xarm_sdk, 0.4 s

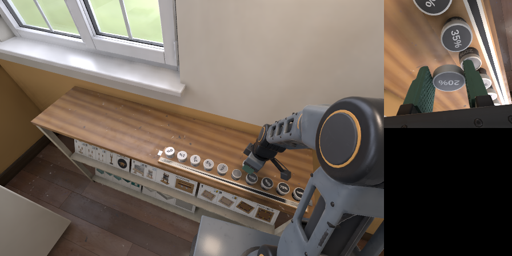R 397 56 96, 5 11 -99, -92 39 -1, 40. Base. Camera 14 186 718, 62 16 -77, 25 -97 0
arm.set_servo_cartesian([396.6, 56.5, 95.7, -179.7, 6.9, -113.2])
arm.set_gripper_position(366)
base.move(0.0, 0.0, 0.0)

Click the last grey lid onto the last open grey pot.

arm.set_servo_cartesian([373.1, 88.2, 89.7, -179.8, 7.2, -105.5])
arm.set_gripper_position(274)
